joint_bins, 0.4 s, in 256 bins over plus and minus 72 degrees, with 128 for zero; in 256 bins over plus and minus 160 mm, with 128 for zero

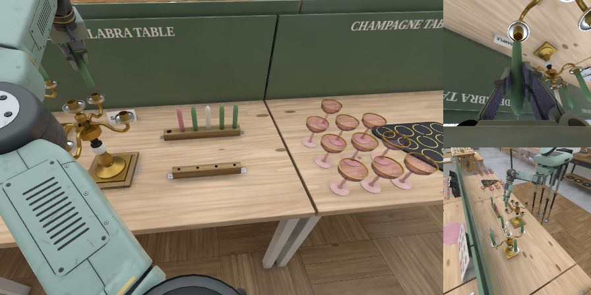R joints -33 113 83 43 94 83 151, 976 152 1116, 51 17 -85, -31 95 0, 20. Torso joints 621. Base. Camera 232 -29 1353, 67 -26 -70, -36 -93 0

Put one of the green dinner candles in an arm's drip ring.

126 127 128 130 128 127 126 0 128 128 128 128
